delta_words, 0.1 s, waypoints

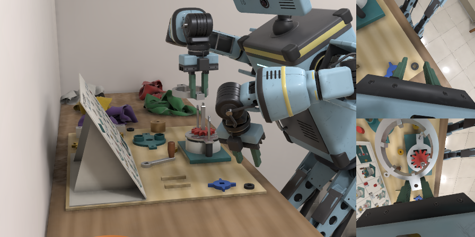R 60 322 1546, 0 100 0, 94 0 35, 26. L 183 451 1298, 29 86 42, 83 0 -56, 43. Base. Camera 536, 0 25 97, 100 1 0

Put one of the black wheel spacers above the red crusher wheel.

R right 30 near 30 cw 5 close 26 L right 2 down 26 near 8 ccw 2 B500500500
